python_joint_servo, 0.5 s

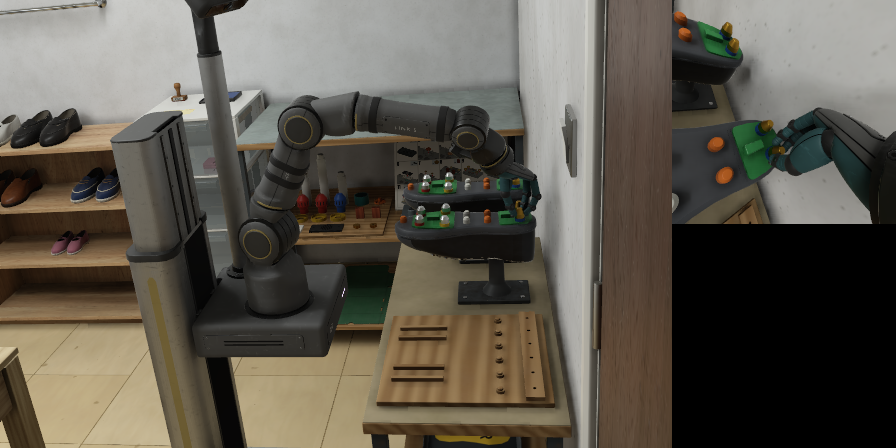R joints 13 18 8 83 23 51 -45, 564 15 194, -1 -1 -100, 87 49 -1, 10, tips 12 29 104, 21 51 106, 5 52 105. Torso joints 405. Base. Camera 515 -1448 790, -20 90 -38, 98 17 -11
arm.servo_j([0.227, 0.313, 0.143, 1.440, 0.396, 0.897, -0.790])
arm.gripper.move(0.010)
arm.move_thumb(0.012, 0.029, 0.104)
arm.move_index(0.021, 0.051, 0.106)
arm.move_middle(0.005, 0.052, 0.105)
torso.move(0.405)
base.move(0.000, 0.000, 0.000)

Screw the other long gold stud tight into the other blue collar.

arm.servo_j([-0.387, 0.304, -0.279, 1.463, -0.441, 0.958, 0.966])
arm.gripper.move(0.000)
arm.move_thumb(0.013, 0.036, 0.102)
arm.move_index(0.019, 0.045, 0.104)
arm.move_middle(0.005, 0.047, 0.103)
